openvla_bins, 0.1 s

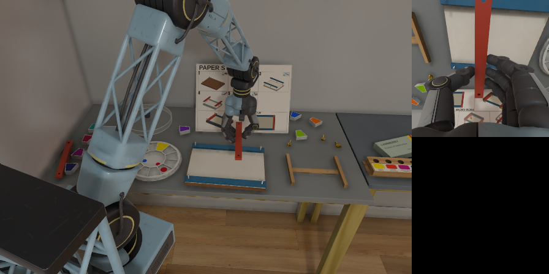R 125 -14 1185, 1 78 63, -99 -5 9, 20, tips 0 -23 175, 30 20 178, 0 20 178, -30 20 178. Base. Camera 864, 0 -78 -62

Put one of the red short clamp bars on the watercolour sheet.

144 137 125 128 128 128 8 128 128 128 128 128 128 128 128 128 128 128 128 128 128 128
